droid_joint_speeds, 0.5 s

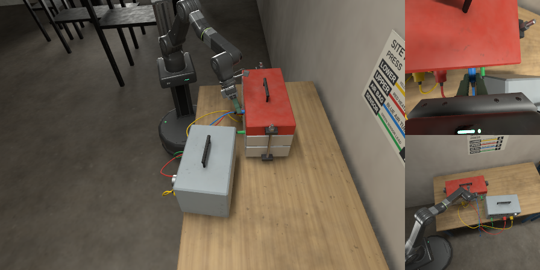R joints -22 54 45 2 49 -59, 808 238 1048, 47 22 -86, 88 -23 42, 15. Torso joints 482. Base. Camera 1609 -10 1800, -68 6 -73, 19 98 -10

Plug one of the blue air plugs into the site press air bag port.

[-0.03, 0.03, -0.05, -0.04, 0.04, 0.04, 1.00, 0.000, 0.000, -0.001, -0.004]
